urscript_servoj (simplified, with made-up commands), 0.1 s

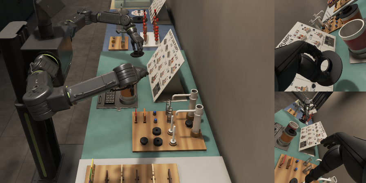R joints 132 75 -117 92 148 -70 -58, 475 -303 338, 11 32 -94, 30 89 34, 81, tips 13 -10 103, 18 89 104, 3 90 105, -11 90 102, -24 88 86. L joints 68 81 -68 107 116 -51 -41, 484 299 170, 10 -15 -98, -55 81 -19, 36, tips 13 -14 104, 20 -63 105, 6 -62 105, -9 -35 47, -18 -35 43. Torso joints 681. Base. Camera 475 -1217 957, 0 81 -58, 100 -1 -1
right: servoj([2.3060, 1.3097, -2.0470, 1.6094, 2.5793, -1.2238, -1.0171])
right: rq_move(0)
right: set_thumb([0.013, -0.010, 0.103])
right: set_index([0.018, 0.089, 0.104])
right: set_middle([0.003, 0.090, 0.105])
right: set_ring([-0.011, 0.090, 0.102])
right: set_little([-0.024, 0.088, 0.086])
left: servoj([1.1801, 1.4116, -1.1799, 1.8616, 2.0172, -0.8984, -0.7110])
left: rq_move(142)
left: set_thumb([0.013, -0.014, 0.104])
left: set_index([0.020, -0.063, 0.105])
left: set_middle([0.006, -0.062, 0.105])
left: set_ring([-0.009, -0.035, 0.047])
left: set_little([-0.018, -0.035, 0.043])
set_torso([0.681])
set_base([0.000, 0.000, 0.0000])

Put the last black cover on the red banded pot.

left: servoj([1.2771, 1.3441, -1.2293, 2.0217, 1.8496, -0.9219, -0.4556])
left: rq_move(188)
left: set_thumb([0.015, -0.036, 0.099])
left: set_index([0.019, -0.051, 0.103])
left: set_middle([0.005, -0.051, 0.102])
left: set_ring([-0.008, -0.035, 0.047])
set_base([0.000, 0.000, -0.0001])
